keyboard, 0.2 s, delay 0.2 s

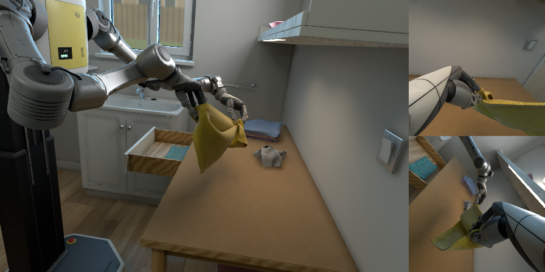R -6 240 900, 46 88 -9, 45 -14 88, 0, tips 18 45 135, 27 57 136, 4 52 136, -12 53 132. L 162 325 1139, 1 72 -69, -100 1 0, 0, tips 19 -54 132, 25 -71 135, 6 -67 135, -12 -66 131. Base. Camera 1363, 3 33 94, 100 -8 0

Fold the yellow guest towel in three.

R> d1 r9 s4 i1 j2 ring 0 -3 -1 L> a2 f13 w3 k1 e1
